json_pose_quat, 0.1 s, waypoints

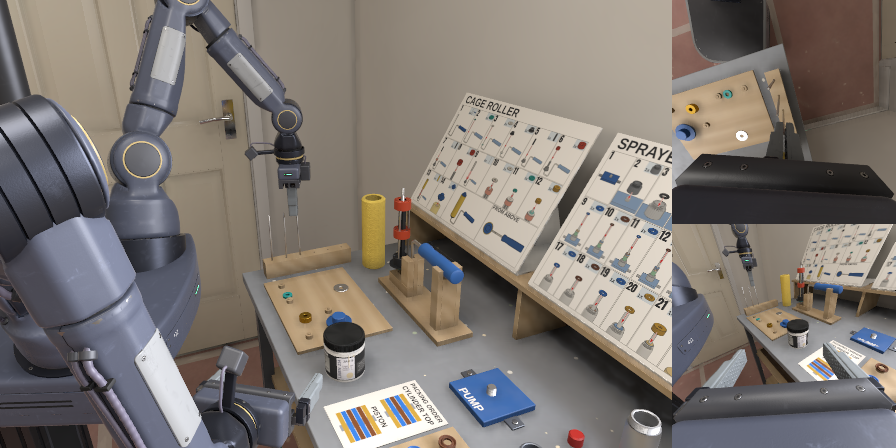R 348 -214 954, 25 93 -26, 97 -26 0, 110. L 338 373 960, 0 0 -100, 2 100 0, 2. Base. Camera 441 -776 1424, 0 92 -40, 100 -1 -3
{"right": {"position": [0.348, -0.214, 0.954], "rotation": [0.371, -0.630, -0.483, -0.482], "gripper": 0.110}, "left": {"position": [0.338, 0.373, 0.960], "rotation": [0.000, 0.010, 1.000, 0.001], "gripper": 0.002}, "base": [0.000, 0.000, 0.000]}

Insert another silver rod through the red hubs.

{"right": {"position": [0.349, -0.215, 0.954]}, "left": {"position": [0.342, 0.373, 1.001], "rotation": [0.001, 0.008, 1.000, 0.001], "gripper": 0.000}, "base": [0.000, 0.000, -0.001]}
